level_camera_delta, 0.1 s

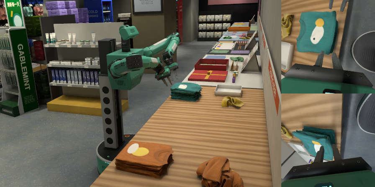R 193 599 2133, 47 86 21, -86 40 31, 28. L 253 600 2290, 22 86 -46, -86 39 32, 28. Base. Camera 727, -1 30 95, 100 5 0

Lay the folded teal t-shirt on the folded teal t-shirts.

R499476492504500510500 L505476507504500509500 B500500500
